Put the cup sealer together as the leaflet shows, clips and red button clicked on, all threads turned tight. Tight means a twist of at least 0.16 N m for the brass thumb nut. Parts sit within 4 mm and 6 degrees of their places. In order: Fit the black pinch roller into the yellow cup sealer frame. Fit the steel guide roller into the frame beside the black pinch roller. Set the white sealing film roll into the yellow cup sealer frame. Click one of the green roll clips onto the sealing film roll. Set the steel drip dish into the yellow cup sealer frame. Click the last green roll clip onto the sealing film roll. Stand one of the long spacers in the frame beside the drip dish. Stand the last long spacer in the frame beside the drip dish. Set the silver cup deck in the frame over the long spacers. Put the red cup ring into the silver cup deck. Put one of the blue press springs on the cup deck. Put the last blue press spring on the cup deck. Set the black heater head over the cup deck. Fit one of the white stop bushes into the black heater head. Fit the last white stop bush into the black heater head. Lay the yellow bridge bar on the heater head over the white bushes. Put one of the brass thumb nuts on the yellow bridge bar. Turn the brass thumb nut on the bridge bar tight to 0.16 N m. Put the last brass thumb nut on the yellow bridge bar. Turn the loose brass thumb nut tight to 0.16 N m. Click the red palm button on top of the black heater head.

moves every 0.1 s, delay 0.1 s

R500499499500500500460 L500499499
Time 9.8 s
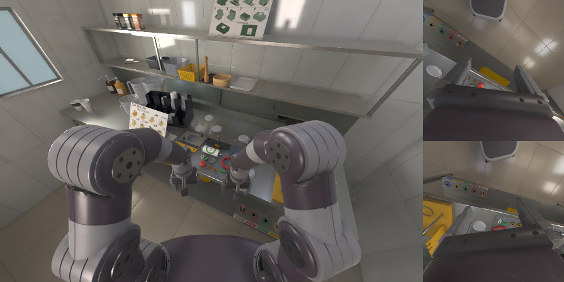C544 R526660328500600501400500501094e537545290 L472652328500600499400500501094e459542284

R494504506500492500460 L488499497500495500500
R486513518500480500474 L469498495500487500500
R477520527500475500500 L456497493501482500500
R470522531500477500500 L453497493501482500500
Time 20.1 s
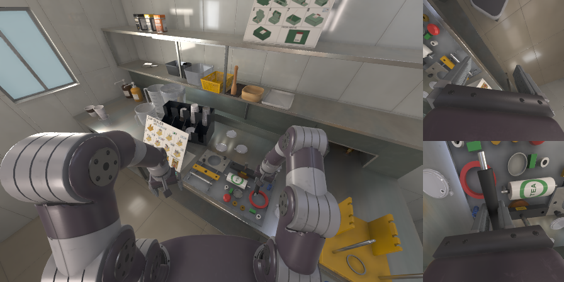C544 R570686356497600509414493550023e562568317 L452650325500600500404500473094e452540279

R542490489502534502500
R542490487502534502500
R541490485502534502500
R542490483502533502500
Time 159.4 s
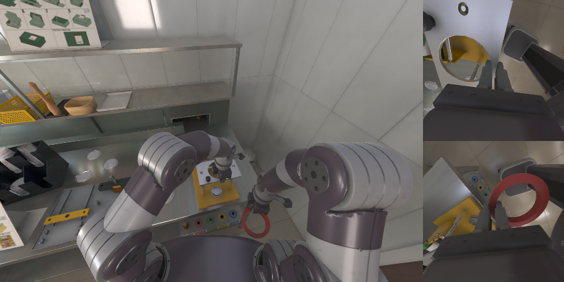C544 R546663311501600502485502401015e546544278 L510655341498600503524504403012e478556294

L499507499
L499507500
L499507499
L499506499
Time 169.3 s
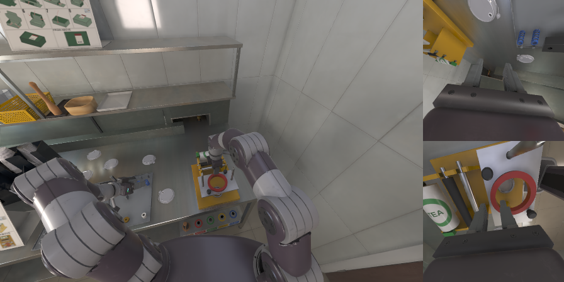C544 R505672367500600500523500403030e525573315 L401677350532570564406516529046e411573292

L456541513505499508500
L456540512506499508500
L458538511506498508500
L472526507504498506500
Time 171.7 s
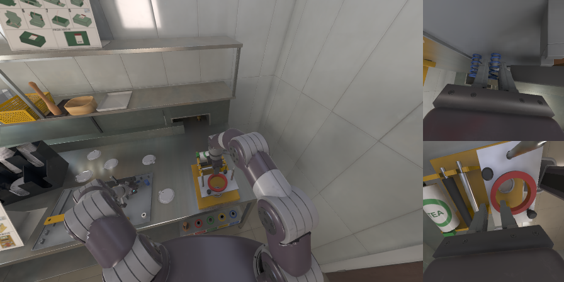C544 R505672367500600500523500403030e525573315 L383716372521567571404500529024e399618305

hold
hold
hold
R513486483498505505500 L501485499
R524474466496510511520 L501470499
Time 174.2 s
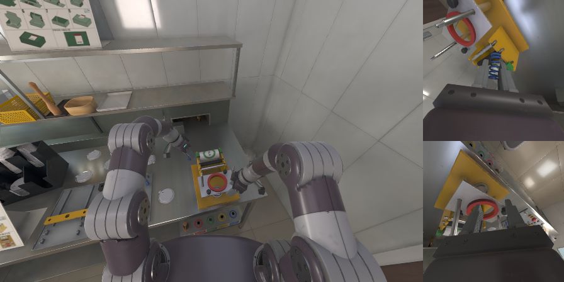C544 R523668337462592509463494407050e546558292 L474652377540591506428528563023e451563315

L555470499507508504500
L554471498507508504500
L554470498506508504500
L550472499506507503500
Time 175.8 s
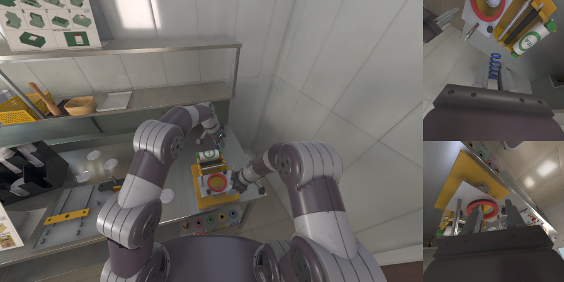C544 R523668337462592509463494407050e546558292 L511632378530594512439509578023e470557308

B499502500
B498509500
B495519500
B493529500
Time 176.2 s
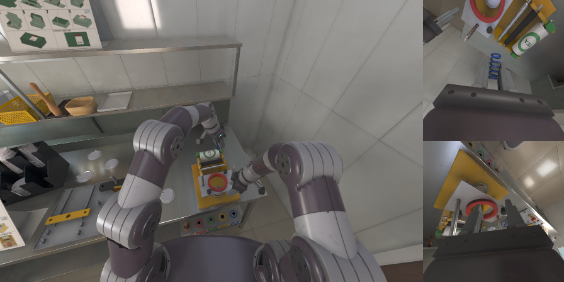C544 R522668337461592509463493407050e545558292 L510632377530595512439509578023e469557308

R494498498 B490537500
B488545500
B486552500
B484558500
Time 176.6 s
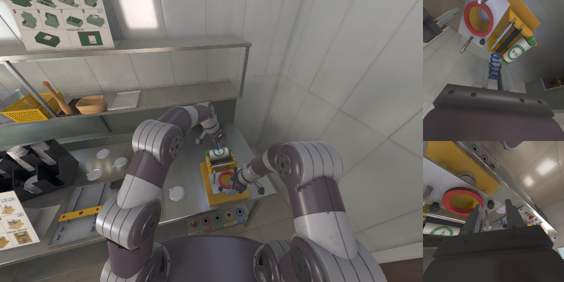C544 R522668337462592509463494407050e547558292 L510632377530595512439509578023e472557308

B483562500
B482566500
B483567499
B482567499
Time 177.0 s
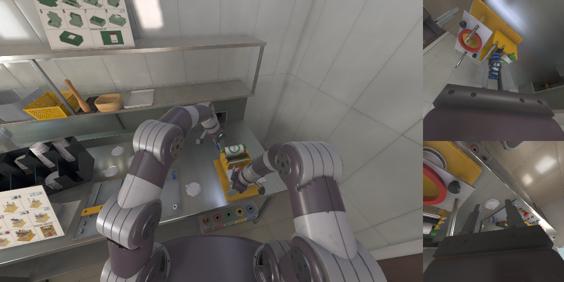C544 R522668337462592509463494407050e549558293 L510632377530595512439509578023e473557309

B482566500
B483563500
B485557500
B486552500
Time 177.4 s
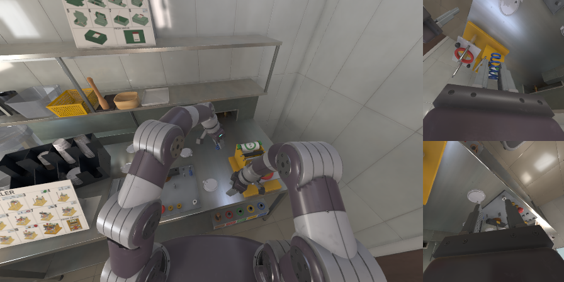C544 R523668337462592509463494407050e546558292 L511632378530594513439509578023e471557308

B488545500
B490538500
B493528500
B495519500
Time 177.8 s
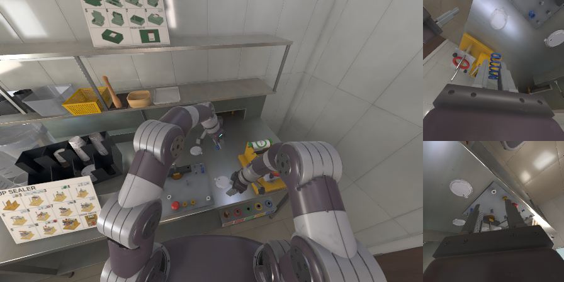C544 R523668337462592509463494407050e547558293 L511632378531594512439510578023e471558309

B497509500
hold
hold
hold
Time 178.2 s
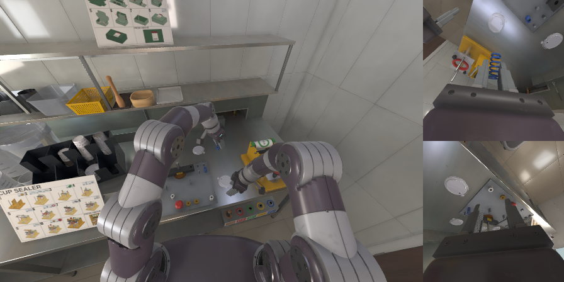C544 R523668337462592509462494408050e546558293 L511632378530594512439509578023e470558308

hold
hold
hold
hold
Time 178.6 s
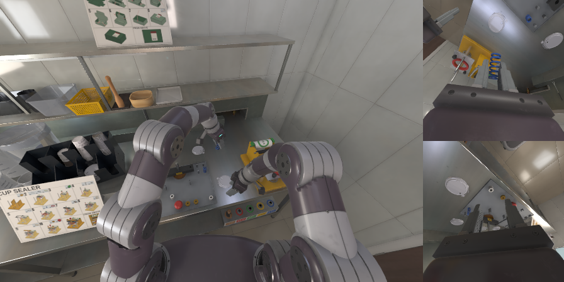C544 R523668337462592509463494407050e546558292 L511632378530594513439509578023e470557308

hold
R492511520502499504500
R484524542504498508500
R480529552505498510500
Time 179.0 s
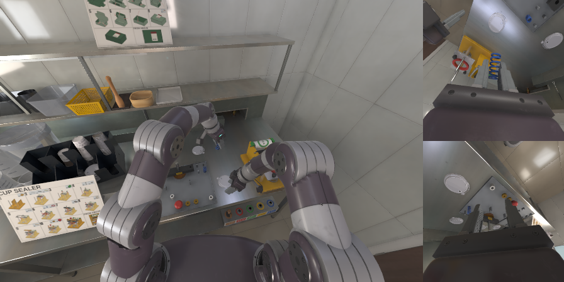C544 R521670341460591510463494407050e545561296 L511632378530594513439509578023e470557309

R480528552506498511500
R480528551507499511500
R481527550507499511500
R481527550507499511500
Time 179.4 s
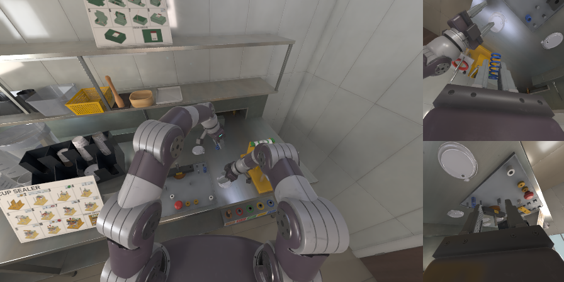C544 R512685365445582514468495405050e545579312 L511632377530594513439509578023e470557307

R481527551507499511500
R481527552507499510500
R482526549506499510500
R487517532505499507500
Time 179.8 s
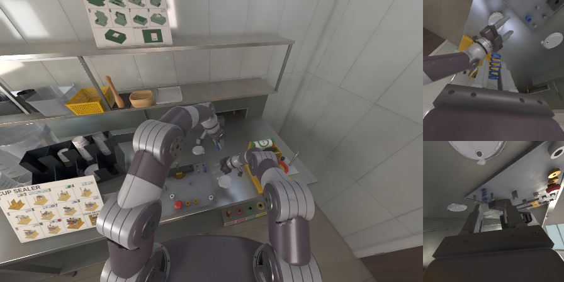C544 R504696386432571518471498404050e545603325 L511632377530594513439509578023e470557307

R494507514
R498500504502501501500
hold
hold
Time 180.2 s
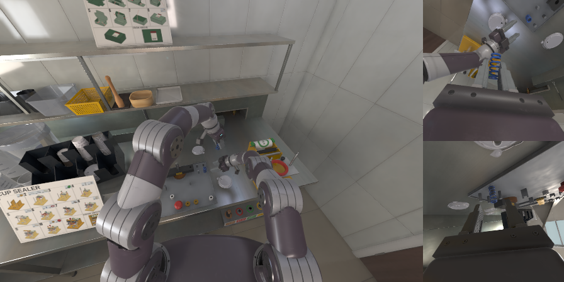C544 R501700393429567520472499404050e544615329 L511632377530594513439509578023e470557307

hold
hold
hold
R482513505501500500486
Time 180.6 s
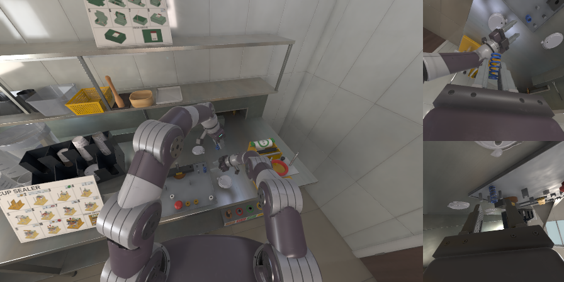C544 R502700393429567520472499404050e544615329 L511632377530595512439509578023e470557307

R466526511502500500500
R465528510
R472523508
R481516505
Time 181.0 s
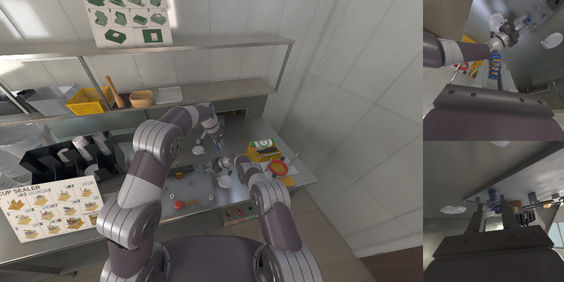C544 R490710397429567521472500404036e539626331 L511632377530595512439509578023e470557307

R488510502
R494504500
hold
hold
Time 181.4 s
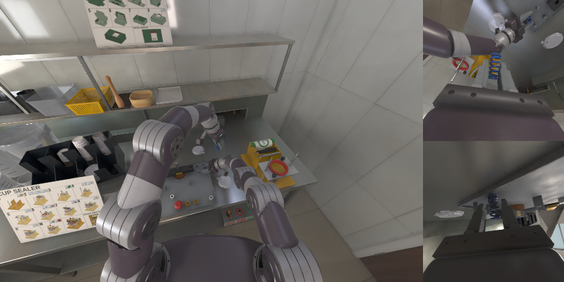C544 R485714398429567521472501404036e535634331 L511632377530594512439509578023e470557307

R500499499500500500464
hold
hold
R500499499
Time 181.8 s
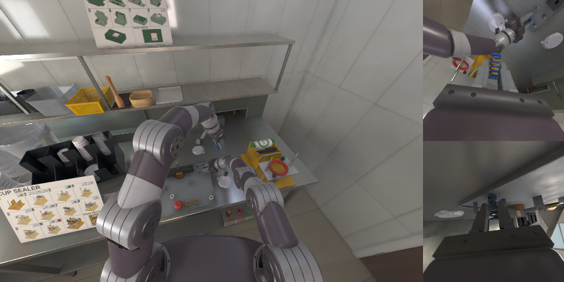C544 R485714398429567521472501404024e535634331 L511632377530594512439509578023e470557307

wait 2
R500491499
R500482499
R500471499
R500465498
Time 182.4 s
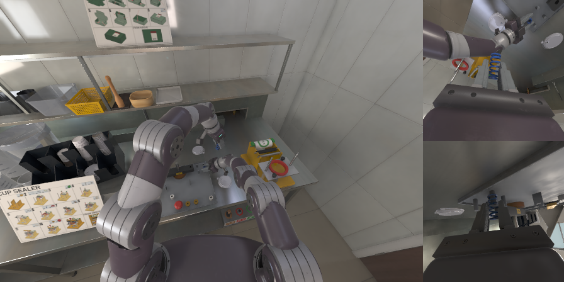C544 R485710398429567521472501404023e535630331 L511632377530595512439509578023e470557307

R500461498
R500464498
R500477498
hold
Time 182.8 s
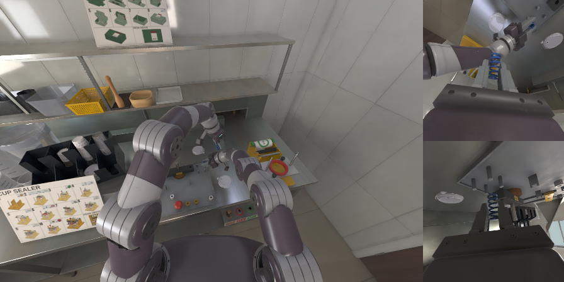C544 R485696398429567522472501404023e535616330 L511632377530594512439509578023e470557308

R499498499
hold
R503497498501501500500
R521488492501504500500e511479496 Le500502501
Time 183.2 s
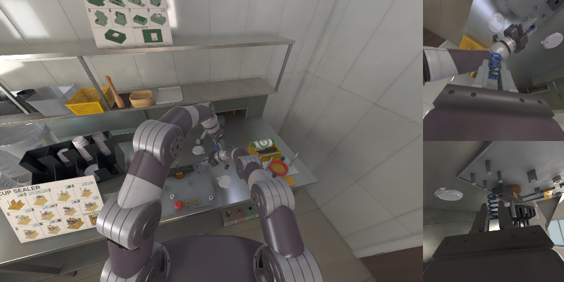C544 R485694398429567521472501404023e535614330 L511632377530595512439509578023e470557307

R540476487500508500500e521462490 Le500503501
R550471485499510500500e526459485 Le500503501
R552470485499510500500e526463483 Le500503501
R552471488500510500500e526467483 Le500503501
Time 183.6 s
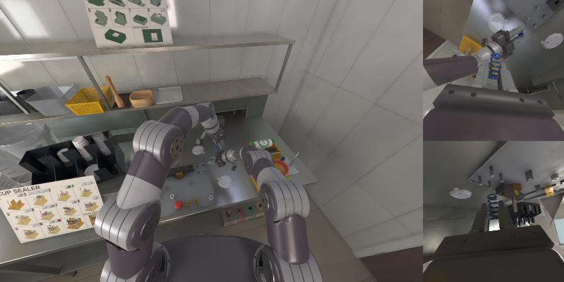C544 R499686394431567529462501407023e543601326 L511632377530594512439509578023e470558307

R552471493500510500500
R551470499499510500500e514486492 Le501497502
R552469503499511500500 L503500499501501499500
R553469504500511500500 L522503497504504495500
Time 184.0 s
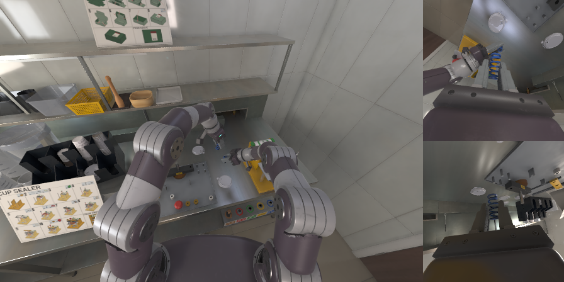C544 R521674392436566539449501414023e553589318 L511633377530595512439509578023e470558308

R554469503500511500500 L543507495507508491500
R553469503499512500500 L553507494508510489500
R553469503499512500500 L555508494508510488500
R553471506500510500500 L555507495509510488500
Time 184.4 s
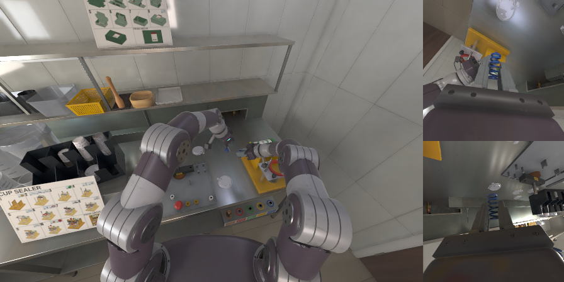C544 R544662393443566549435500424023e562581312 L526636376541590516448509585023e474560308

R553473510500509499500 L553507494509510488500
R553475515500509499500 L553507494509511488500
R553476519500509500500 L554508494509511488500
R553476520500509500500 L554507494509511487500
